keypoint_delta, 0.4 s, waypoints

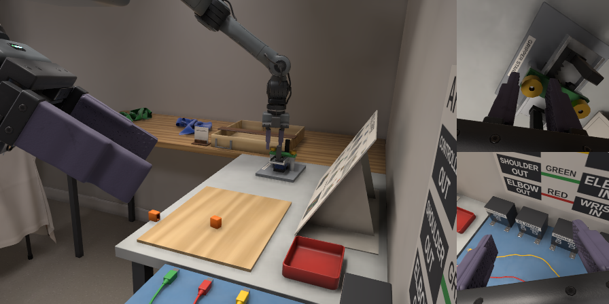R -72 85 266, 83 55 8, 15 -9 -98, 94. L 177 346 1275, 0 100 -1, 99 0 -10, 34. Base. Camera 1263, 1 28 96, 100 -3 0

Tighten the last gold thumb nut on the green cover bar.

R500500500 L500500500484501544514500458 B500500500
